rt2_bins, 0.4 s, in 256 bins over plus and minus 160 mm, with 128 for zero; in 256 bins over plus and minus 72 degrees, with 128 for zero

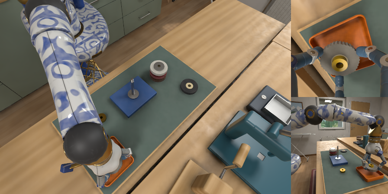R 670 -215 866, 1 0 -100, -58 81 -1, 67, tips 0 -41 146, 36 21 146, -36 21 146. Base. Camera 786 -190 1411, -33 35 -88, 69 72 2

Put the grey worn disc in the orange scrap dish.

0 127 126 113 128 128 128 161 128 128 128 128 128 128 128 128 128 128 128 128
